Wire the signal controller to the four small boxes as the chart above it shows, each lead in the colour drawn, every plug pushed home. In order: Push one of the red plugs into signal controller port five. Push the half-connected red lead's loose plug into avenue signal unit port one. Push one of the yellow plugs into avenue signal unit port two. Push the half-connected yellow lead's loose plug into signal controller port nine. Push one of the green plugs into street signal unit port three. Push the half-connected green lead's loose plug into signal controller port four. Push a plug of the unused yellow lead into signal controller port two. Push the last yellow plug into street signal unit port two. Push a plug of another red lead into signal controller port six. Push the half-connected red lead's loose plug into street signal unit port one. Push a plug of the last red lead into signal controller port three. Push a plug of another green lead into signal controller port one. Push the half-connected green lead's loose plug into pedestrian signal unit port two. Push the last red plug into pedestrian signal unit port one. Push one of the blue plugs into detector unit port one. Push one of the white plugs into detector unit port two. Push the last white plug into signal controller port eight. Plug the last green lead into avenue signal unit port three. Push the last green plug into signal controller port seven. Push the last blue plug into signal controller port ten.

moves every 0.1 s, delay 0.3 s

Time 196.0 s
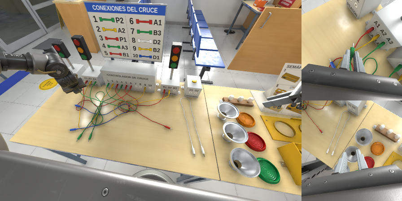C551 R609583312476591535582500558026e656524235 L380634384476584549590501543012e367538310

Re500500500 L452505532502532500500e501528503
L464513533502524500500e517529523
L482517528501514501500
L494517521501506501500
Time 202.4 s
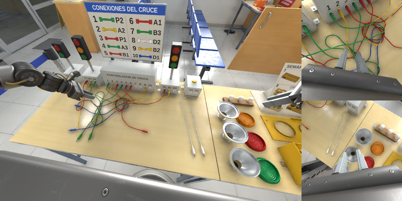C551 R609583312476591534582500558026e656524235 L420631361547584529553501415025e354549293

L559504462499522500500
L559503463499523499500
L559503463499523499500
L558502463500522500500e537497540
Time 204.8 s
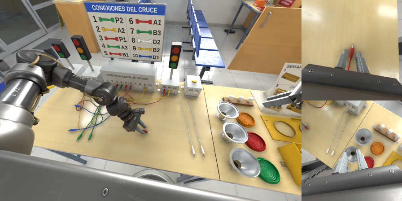C551 R608583312476591534582500558026e655524235 L493651316552584484471500404025e403562335

L500500500500500500475
L500500500
hold
hold
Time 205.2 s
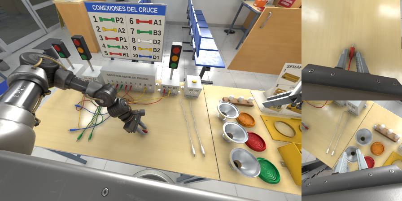C551 R609583312476591534582500558026e656524235 L493653316552584485471500404025e403562335

hold
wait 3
L500487500
L499474500
L496459502500499500500e491466499
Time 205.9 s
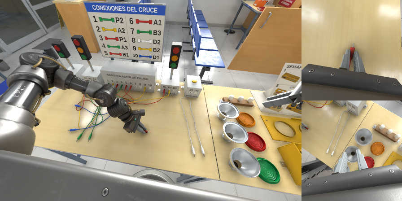C551 R609583312476591534582500558026e656524235 L493652316552584485471500404012e403562335

Re500500500 L489456504499496500500e484463494
L470466511500489500500
L450482517500483500500
L437492521500479500500
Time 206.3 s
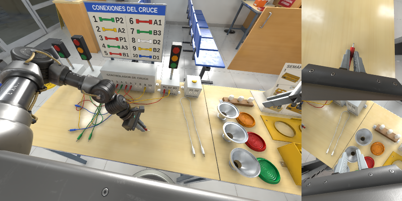C551 R609583312476591534582500558026e656524235 L492641317553584485472500404012e399551334

L434496522500478500500e437497451
L435496523500477500500e443498447
L437496523500477500500
L437496523500477500500
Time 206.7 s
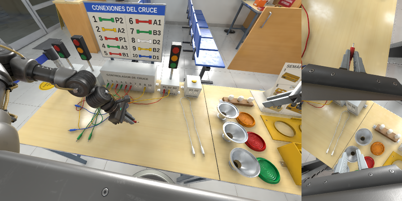C551 R609583312476591534582500558026e656524235 L472633324555584498496500400012e375548319

L436496522500477500500
L434496523500477500500
L434496522500478501500
L434496523500478501500
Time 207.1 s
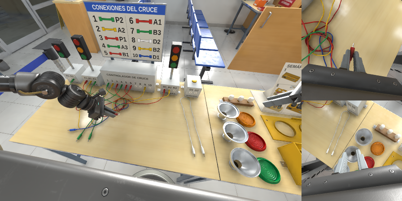C551 R608583312476591534582500558026e655524235 L446631334553583516528500404012e355549296

L435496523500477501500
L435496523500477500500
L435496522500477500500
L433496522500477501500
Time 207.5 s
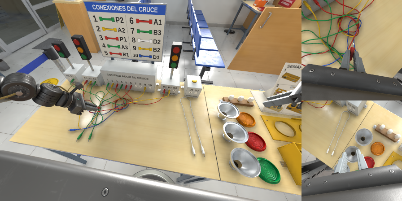C551 R609582312476591534582500558026e656524235 L419629343546583531557500418012e347552277

L433496521500477501500
L433496522500477501500
L434496521500477501500
L434495521500478501500
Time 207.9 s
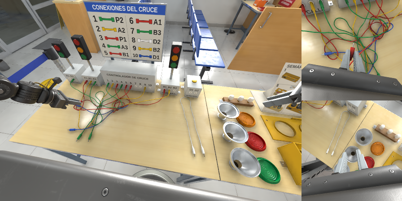C551 R609582312476591534582500558026e656524235 L393628353534583544580499440012e344554267

L433495521501478501500
L438496519501479501500
L446497517500481501500
L459497513500486501500
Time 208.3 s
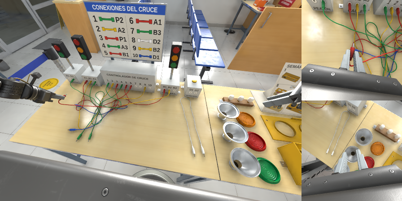C551 R609582312476591534582500558026e656524235 L366626361519584552595499467012e344554266

L473498509500490501500
L486498504
L495499501
hold
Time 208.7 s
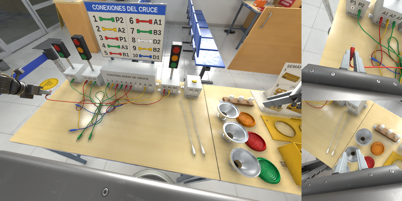C551 R609582312476591534582500558026e656524235 L346625368506583555600500490012e345553269

hold
hold
hold
B500500495
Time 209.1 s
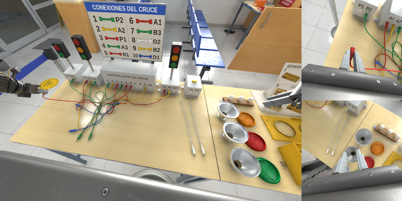C551 R609582312476591535582500558026e656524235 L344624368504583555600500493012e345553270

B500500481
R501500499 L501500501 B500500461
B500500446
L503499502 B500500441
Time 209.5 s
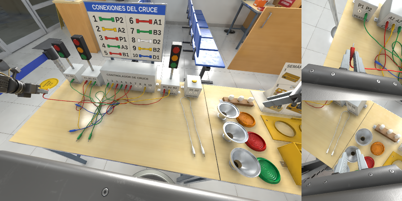C551 R609582312476591534582500558026e656524233 L344625368504583555600500493012e346553271

R502500499 B500500447
B500500459
R498499500 L498500498 B500500479
hold
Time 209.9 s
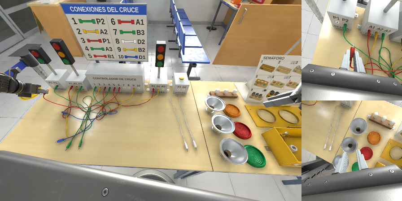C551 R609583312476591534582500558026e656524232 L344625369504583555600500493012e346553273

R498500501 L498500498
hold
hold
R501500500
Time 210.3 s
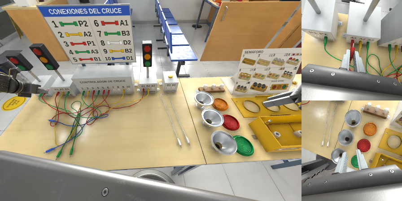C551 R609582312476591535582500558026e656524235 L344625369504583555600500493012e345553270

L500500500
hold
hold
hold
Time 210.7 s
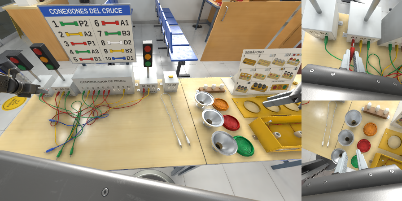C551 R609582312476591534582500558026e656524235 L344624368504583555600500493012e345553270

hold
L490502498500499500500
L477506497500498500500
L461510495500496500500
L450514494500495500500
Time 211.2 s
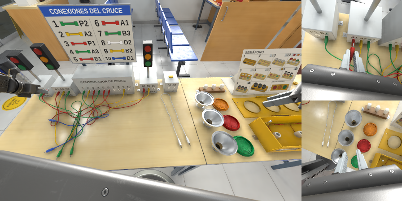C551 R609582312476591534582500558026e656524235 L344625368504583555600500493012e345553270

L444515493500494500500
L445517495500495501500
L456521503500496501500
L469524512501497501500
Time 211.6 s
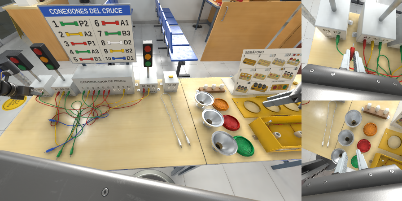C551 R609582312476591535582500558026e656524235 L327629367501584555600499498012e346553272

L484522516
L494516513
L499508507
hold
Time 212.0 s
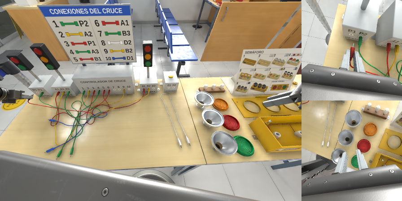C551 R609582312476591535582500558026e656524235 L311638369498583555600500503012e350557284

hold
hold
hold
hold
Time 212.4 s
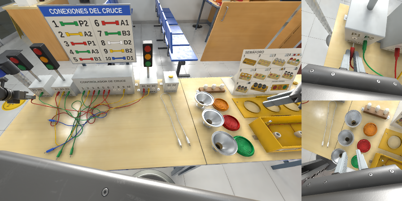C551 R609582312476591535582500558026e656524235 L310641372498583556600500504012e351559287

L500500501
L500500505
L499500510499499500500
L499501511
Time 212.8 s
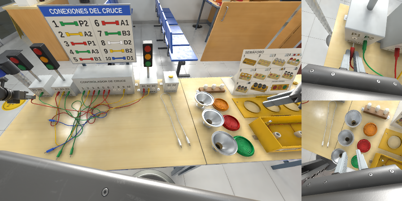C551 R609582312476591534582500558026e656524235 L310641371498583556600500504012e351559287

L499501510
L499500510
L499499511
L499499514
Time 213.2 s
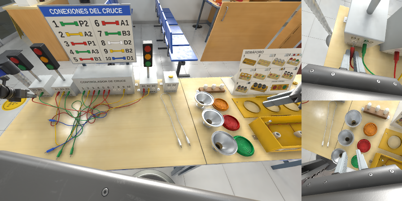C551 R609582312476591534582500558026e656524235 L310641375498584555600500505012e354560292

L499500515
L499500512
hold
L499500508
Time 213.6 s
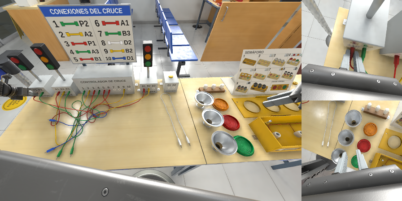C551 R609582312476591535582500558026e656524236 L310641379498585553600499504012e358563299

hold
R500500501
hold
L500500505
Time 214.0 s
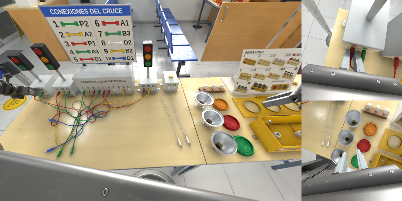C551 R609582313476591535582500558026e656524236 L310641380498585553600500504012e359564301

R499501503 L499500500
L500500498
R499500501 L500499498
hold
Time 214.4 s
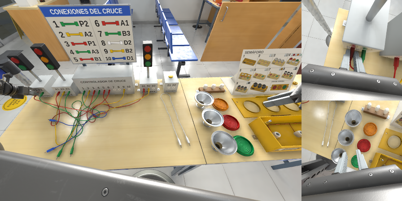C551 R609582312476591535582500558026e656524235 L310641379497584554600500505012e358563299

hold
R500500500 L500499499
L500499498
L500499498500500500513
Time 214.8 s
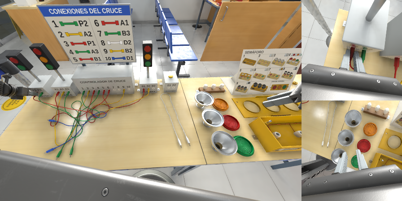C551 R609582312476591534582500558026e656524235 L310641378497584555600500505012e357562296

hold
hold
R501500499 L501499500
hold
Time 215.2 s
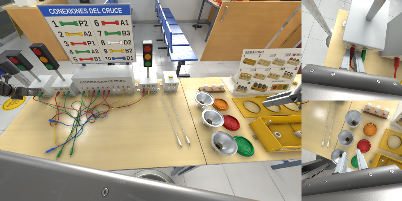C551 R608582312476591534582500558026e656524235 L310641378497584555600500505023e357562296

hold
hold
hold
hold
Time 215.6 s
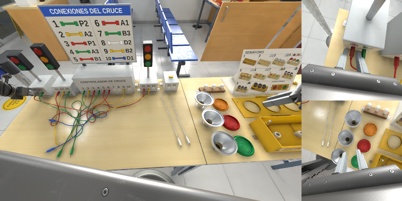C551 R609583312476591534582500558026e656524235 L310641378497584555600500505025e357562296

hold
L500488495
L502475487
L509468473500496500500
L520469464499491500500
L538479472498482499500
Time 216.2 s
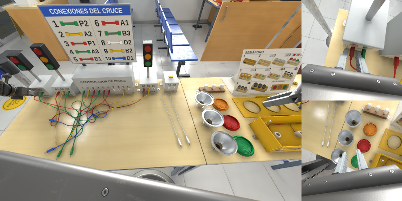C551 R609583312476591534582500558026e656524235 L310638377497584555600500505025e354558291

L555490488497474499500
L566497500496469498500
L568498501496467498500
L569499497496467498500
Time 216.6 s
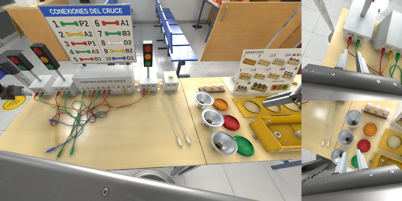C551 R609582313476591535582500558026e656524236 L321628367488584552597500523025e346553273

Re500500500 L569499493496468498500e520489552
L568499489497470497500e525487557
L569499487497471497500e533480561
L568501482497472497500e540472561
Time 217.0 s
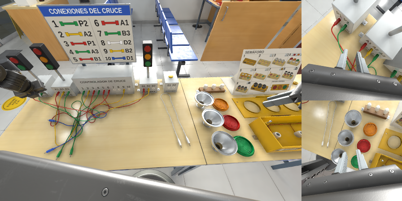C551 R609583312476591534582500558026e656524235 L348627364470587539578500562025e350551284

L568499479497473497500e547463559
L566498475498474497500e553461554
L567498473498475497500e559462550
L566499473498475497500e562465544
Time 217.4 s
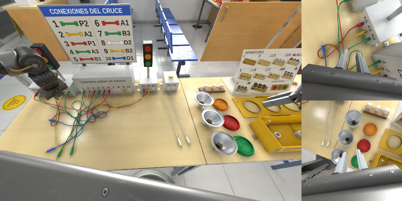C551 R609583312476591534582500558026e656524235 L375626358461589523549499587025e364540307

L567500473498475497500e562475539
L564500475498477497500e559480531
L558500477498479497500e552488524
L545500482499483498500e538493516
